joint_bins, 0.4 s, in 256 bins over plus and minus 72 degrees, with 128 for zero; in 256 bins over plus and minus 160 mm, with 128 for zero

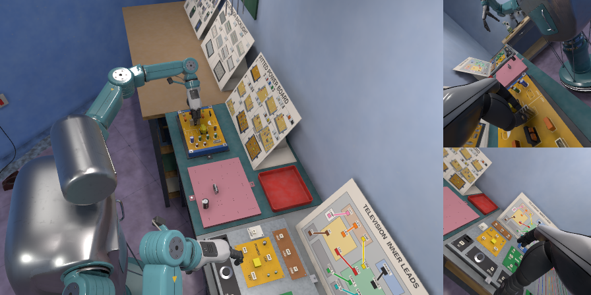R joints 137 65 -73 130 98 -102 65, 403 -252 1120, 0 0 -100, 100 0 0, 96, tips 15 -12 123, 21 106 124, 4 106 125. L joints 119 66 -113 60 140 -89 -95, 513 452 918, 0 -6 -100, -7 100 -6, 0, tips 15 -36 124, 16 -56 125, 7 -45 63. Torso joints 194. Base. Camera 317 -536 1916, 20 61 -76, 96 -28 3

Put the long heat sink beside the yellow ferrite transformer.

128 128 128 128 128 128 128 255 128 128 128 128 128 128 128 128 128 128 128 128 127 128 127 127 0 128 128 128 128 128 128 128 128 128 128 128 128 128
